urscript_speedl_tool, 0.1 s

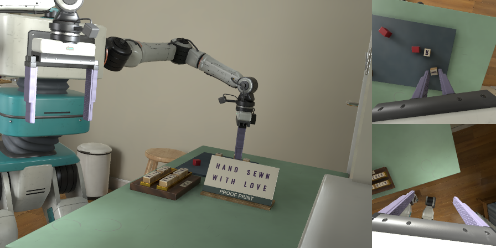R -261 191 1004, 0 100 0, -73 0 -68, 128. L 236 384 1635, 0 100 0, 7 1 100, 30. Base. Camera 418, 2 17 98, 99 -11 0

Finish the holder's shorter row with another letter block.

speedl(in_tool([0.000, 0.000, 0.000, 0.00, 0.00, 0.00]), a=5) # right
rq_move(0) # right
speedl(in_tool([0.000, 0.000, 0.000, 0.00, 0.00, 0.00]), a=5) # left
rq_move(255) # left
set_base([0.000, 0.000, 0.00])
